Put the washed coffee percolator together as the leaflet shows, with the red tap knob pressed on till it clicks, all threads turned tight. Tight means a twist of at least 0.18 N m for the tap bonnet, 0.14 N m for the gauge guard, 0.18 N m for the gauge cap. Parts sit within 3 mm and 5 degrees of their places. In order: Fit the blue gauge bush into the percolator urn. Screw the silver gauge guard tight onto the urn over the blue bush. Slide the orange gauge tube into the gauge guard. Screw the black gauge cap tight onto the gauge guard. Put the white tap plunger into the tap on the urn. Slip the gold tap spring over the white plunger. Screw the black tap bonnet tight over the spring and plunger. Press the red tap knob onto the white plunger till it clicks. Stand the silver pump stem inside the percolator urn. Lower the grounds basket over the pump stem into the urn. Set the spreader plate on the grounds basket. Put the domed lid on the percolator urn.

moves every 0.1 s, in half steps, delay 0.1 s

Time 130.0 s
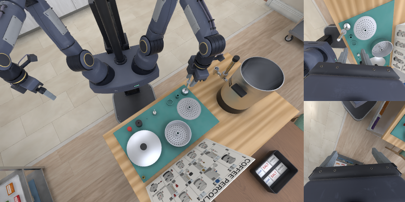C565 R371647328500600500591500458110e374581406 L542659348486599497520500402040e522580419

L387554445497492510500
L387554445496492508500
L387556445496492508500
L393558448496492508500e526516424
L417564459496494506500
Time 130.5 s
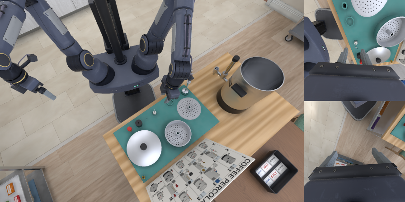C565 R371647328500600500591500458110e374581406 L508676332478597494528500404040e527581406

L444570471498496506500
L469564484498498504500
L490548495
L498526500
hold
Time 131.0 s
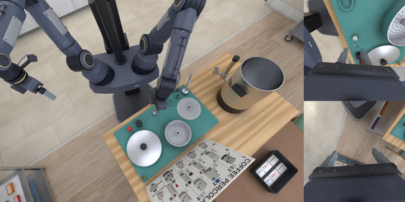C565 R371647328500600500591500458110e374581406 L497692326475597493531500405040e531586389

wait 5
L502500502
hold
hold
hold
L500514502500498500486
